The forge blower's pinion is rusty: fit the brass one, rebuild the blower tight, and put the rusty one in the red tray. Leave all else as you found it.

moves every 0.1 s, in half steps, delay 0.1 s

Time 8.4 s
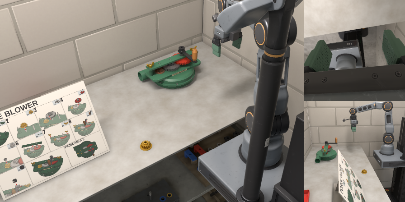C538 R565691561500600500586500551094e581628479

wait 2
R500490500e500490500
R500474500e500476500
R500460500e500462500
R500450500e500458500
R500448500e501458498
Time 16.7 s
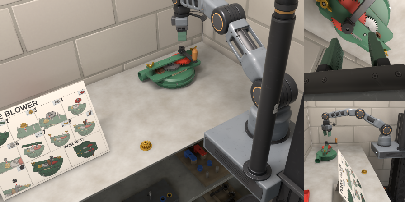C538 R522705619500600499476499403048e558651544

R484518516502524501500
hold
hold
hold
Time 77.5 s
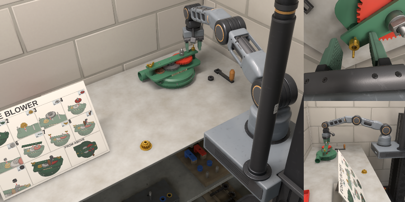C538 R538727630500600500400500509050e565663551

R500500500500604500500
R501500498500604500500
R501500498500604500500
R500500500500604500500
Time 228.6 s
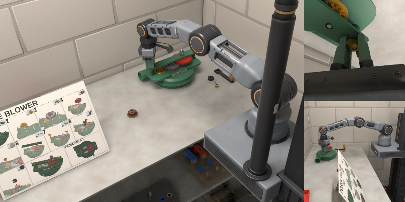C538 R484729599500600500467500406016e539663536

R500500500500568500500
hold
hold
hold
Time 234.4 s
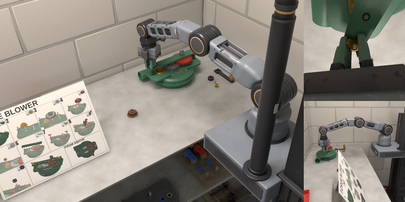C538 R485729599500600499583500445016e539664537

R500500500500516500500
R500500500500498500500
hold
hold
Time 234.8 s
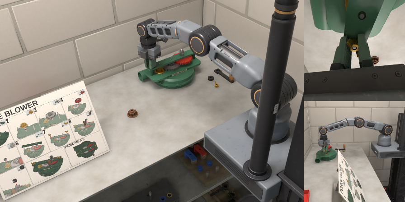C538 R485729599500600499581500441016e539664537

hold
hold
R500500500500498500520
hold
hold
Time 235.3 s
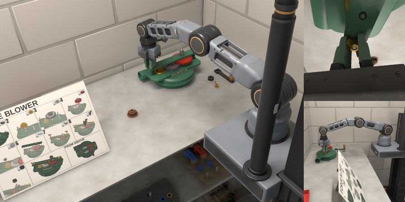C538 R484729599500600499581500441020e539664537

hold
hold
hold
R500498500
R500478500
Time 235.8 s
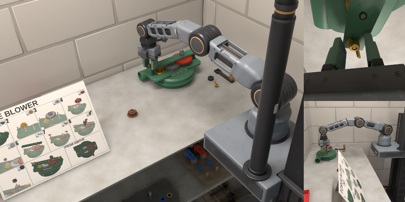C538 R484729599500600499581500442036e539664537

R503456499
R521458496500494500500
R546476493500484500500
R576498489500474500500
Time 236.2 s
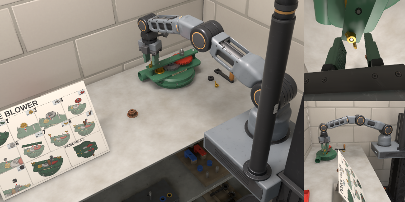C538 R489722598500600499584500446036e542654535

R597512486500468500500
R608522483500466500500
R608528483500464500500
R608532483499464497500
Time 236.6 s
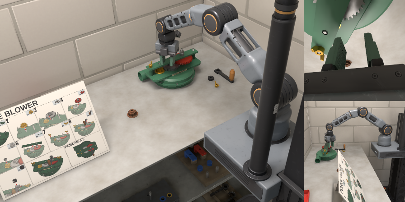C538 R511726595499600500595501469036e554638532

R608534483499464497500
R608534483498466499500
R605536483500466500500
R605538483501466498500
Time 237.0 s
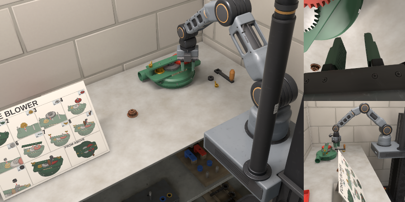C538 R534733591499600500600501494036e564631531

R604540482501466498500
R602540484500466500500
R600542485498466499500
R580538487498474499500
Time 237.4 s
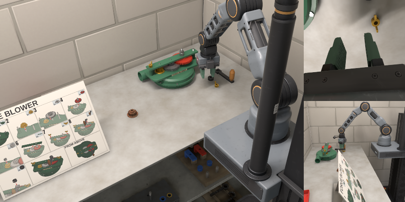C538 R556742587499600500598501520036e573629533

R556532489501482498500
R529518494501490498500
R510506499
hold
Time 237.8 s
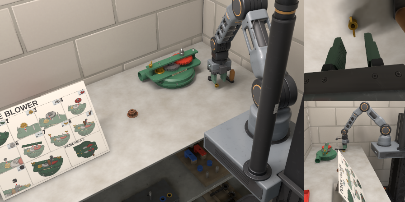C538 R563746586500600500596500528036e576630534

hold
R495514513500502500500
R491530523500504500500
R493538519
R497538510
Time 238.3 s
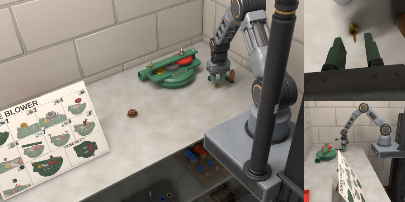C538 R562750589500600500596500526036e574635538

R499532502
R499524502
R500514500
hold
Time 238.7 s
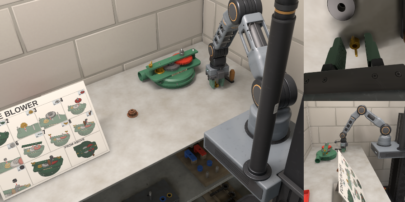C538 R562757590500600500596500526036e574638541

hold
R500498500500500500464
hold
hold
hold
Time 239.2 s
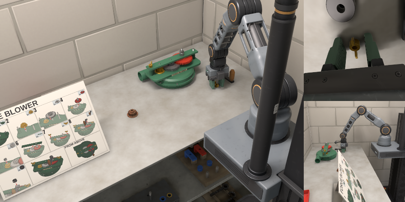C538 R562757590500600500596500526030e574638541

hold
hold
hold
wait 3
R498484503500492500500
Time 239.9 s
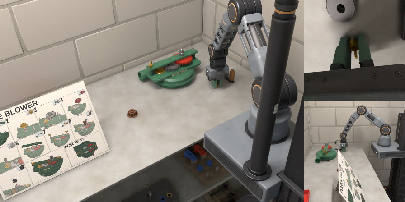C538 R562757590500600500596500526017e574638541

R494466510500480500500
R485454526500454500500
R477450540500426500500
R471446548500410500500
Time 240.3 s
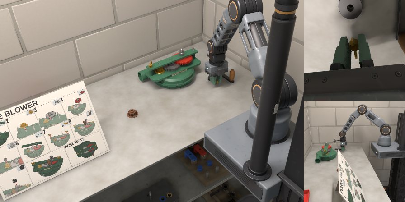C538 R560750593500600500587500549017e573636539

R470448550500404500500
R469450552500402500500
R468454553498402499500
R468454553500400500500
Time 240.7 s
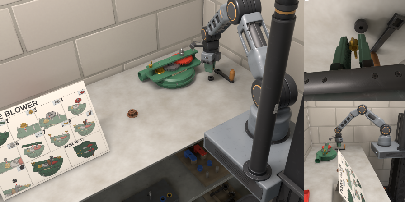C538 R553738604500600500534500594017e571638540

R468458551500400500500
R469458552500400500500
R470462550500402500500
R469464552500402500500
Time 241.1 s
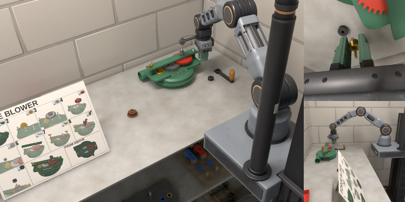C538 R547729616500600499462501592017e569643543

R469466552500400500500
R470474550500404500500
R473482545502412501500
R480498534502434501500
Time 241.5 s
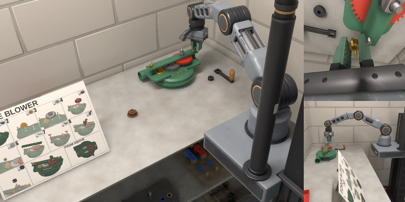C538 R540723626500600499410501544017e566655549

R488510521500460500500
R494510510500482500500
hold
R500500500
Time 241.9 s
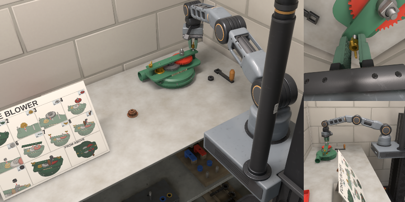C538 R538724630500600500402500519017e565662551

R500500500500500500500
hold
hold
hold
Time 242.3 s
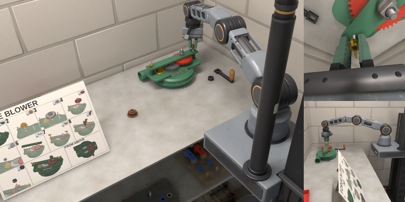C538 R538724630500600500402500519017e565662551

R500504500
R500508500
R500510500
R500508500
R500508500
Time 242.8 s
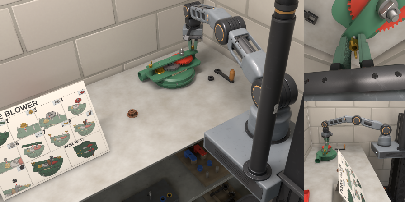C538 R538726630500600500402500519017e564663551

R500510500
R500512500
R500510500
hold
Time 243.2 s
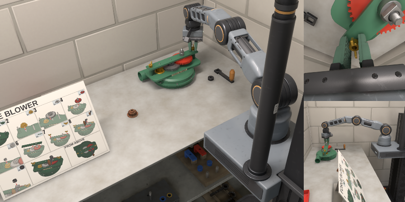C538 R538728630500600500402500519017e565663551

hold
R500502500502544501500
R500502500502588501500
R500502500500606500500
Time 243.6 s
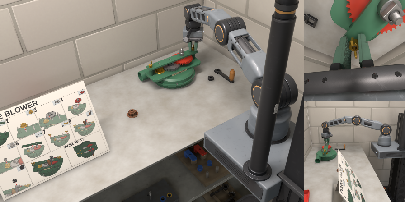C538 R538728630500600500408500540017e565663551

R498502499500606500500
R498502499500608500500
R498502499500608500500
R498502499502608501500
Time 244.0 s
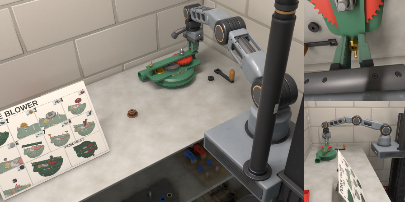C538 R538728630500600500464500593017e564663551

R500502500502606501500
R500502500500606500500
R500502500500608500500
R498502499502608501500
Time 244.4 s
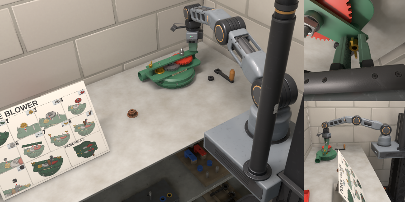C538 R538728630500600500541500591017e564663551

R498502499502606501500
R498502499500606500500
R498502499500608500500
R500502500500608500500
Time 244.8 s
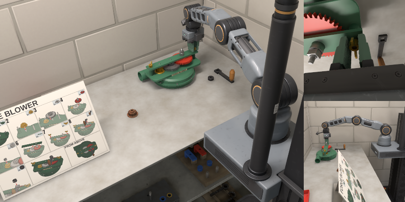C538 R538728630500600500594500535017e564663551

R500502500500606500500
R500502500502606501500
R498502499502608501500
R498502499500608500500
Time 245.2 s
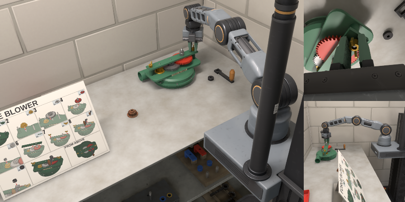C538 R538728630500600500591500458017e565663551

R498502499500606500500
R498502499502608501500
R498502499502608501500
R500502500500608500500
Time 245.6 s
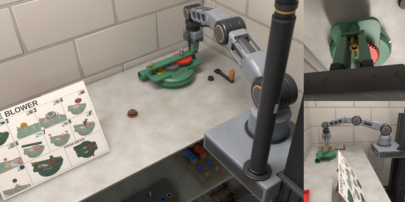C538 R538728630500600500533500406017e565663551

R500502500500606500500
R500502500502606501500
R498502499502608501500
R498502499500606500500
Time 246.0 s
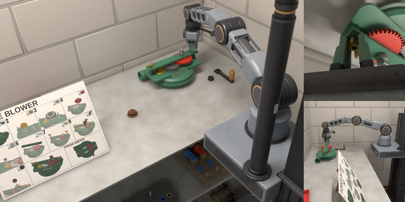C538 R538728630500600500456500410017e565663551

R498502499500600500533
R498502499500564500500
hold
hold
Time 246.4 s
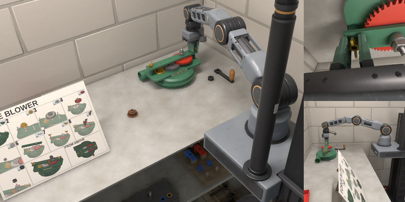C538 R538728630500600500414500449017e564663551

hold
hold
hold
hold
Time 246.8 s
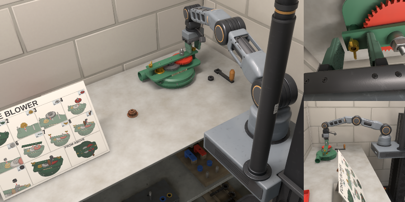C538 R538728630500600500414500448050e564663551

hold
hold
R502498501500456500500
R502498501500412500500
R500498500500394500500
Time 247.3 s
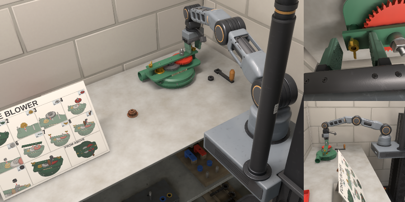C538 R538728630500600500428500431050e565663551

R500500500500394500500
R500500500500394500500
R500500500500394500500
R500498500500394500500
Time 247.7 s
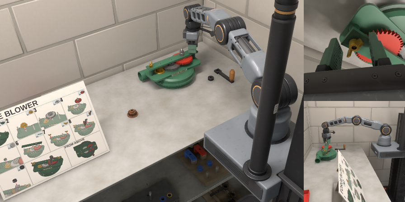C538 R538728630500600500497500400050e565663551

R500498500498392499500
R500500500498392499500
R500502500500394500500
R500502500500394500500
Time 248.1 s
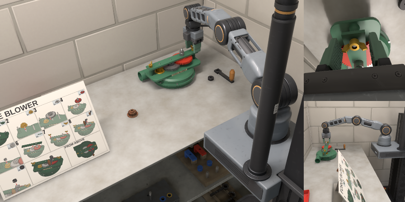C538 R538728630500600500569500428050e564663551

R500500500500394500500
R500500500498394499500
R500498500498392499500
R500500500500392500500
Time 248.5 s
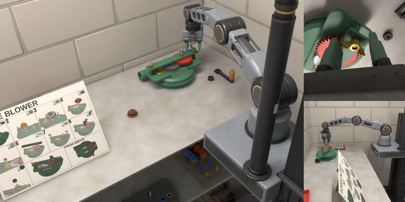C538 R538728630500600500600500498050e564664551

R500500500500394500500
R500500500500394500500
R500500500500394500500
R500500500500394500500
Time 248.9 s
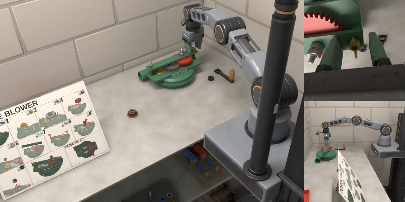C538 R538728630500600500572500570050e565663551

R500500500498392499500
R500500500498392499500
R500500500500394500500
R500500500500394500500
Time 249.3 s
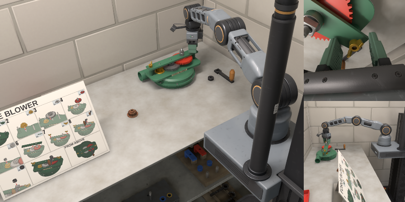C538 R538728630500600500500500600050e564663551

R500500500500394500500
R500500500500394500500
R500500500500394500500
R500500500500394500500
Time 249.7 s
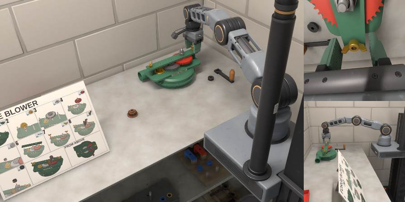C538 R538728630500600500430500571050e564663551

R500500500500400500500
R500500500500436500500
R500498500500476500500
R500500500
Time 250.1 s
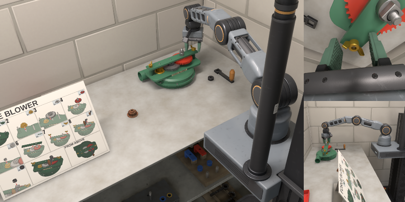C538 R538728630500600500402500521050e564663551

R500500500500500500460
R500500500500500500460
R500500500500500500460
hold
R500500500500502500460
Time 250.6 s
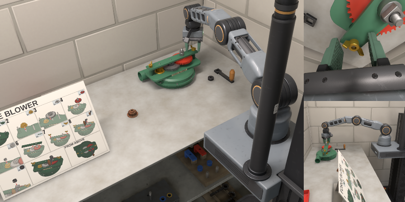C538 R538728630500600500402500520038e564663551

R500500500500502500466
hold
hold
R499500502500506500500
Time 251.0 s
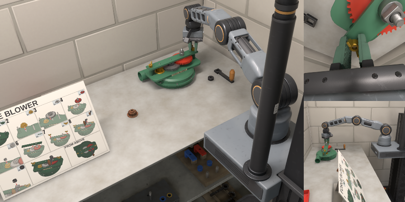C538 R538728630500600500402500521016e565663551

R499500502500544500500
R499502502500584500500
R499502502502602501500
R499502502502608501500
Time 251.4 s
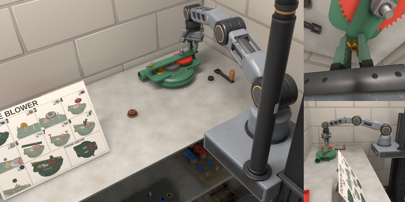C538 R538728630500600500418500557016e565663551

R499502502500610500500
R500502500500608500500
R500502500502606501500
R500502500500606500500
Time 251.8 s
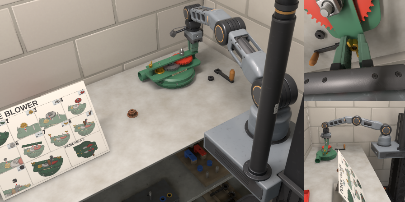C538 R538728630500600500484500599016e565663551

R500502500500606500500
R500502500500606500500
R500502500500608500500
R500502500500608500500
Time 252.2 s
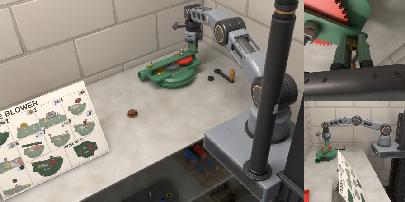C538 R538728630500600500558500581016e565664551

R500502500500608500500
R500502500501606498500
R498502499501606498500
R498502499501606498500
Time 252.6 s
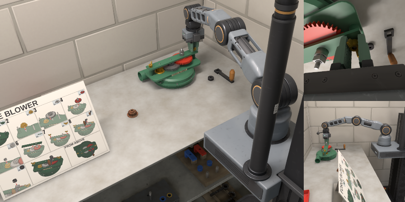C538 R538728630500600500599500515016e565664551

R498502499500608500500
R498502499500608500500
R498502499501606498500
R498502499501606498500
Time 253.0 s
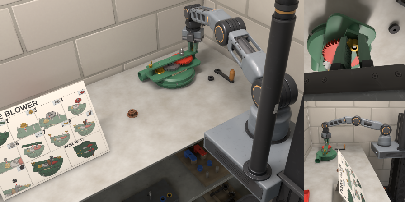C538 R538728630500600499580500440016e565664552

R498502499501606498500
R498502499501606498500
R498502499501608498500
R497502501501608498500
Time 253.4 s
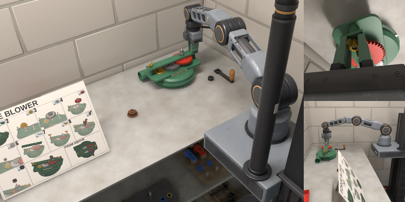C538 R538728630500600499514500401016e565664551

R497502501501608498500
R497502501501606498500
R497502501501606498500
R497502501503600499534
